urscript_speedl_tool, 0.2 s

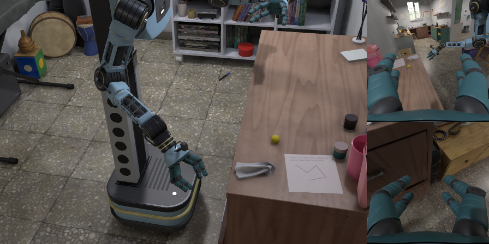R -11 1071 1045, 58 65 -50, -66 1 -75, 58, tips 18 -37 131, 19 37 131, -19 37 131, -19 -37 131. L 288 755 1587, -50 7 -86, -85 13 51, 112, tips 19 66 131, 19 -66 131, -19 -66 131, -19 66 131. Camera 1279, -3 62 79, 100 4 0

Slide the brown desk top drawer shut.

halt
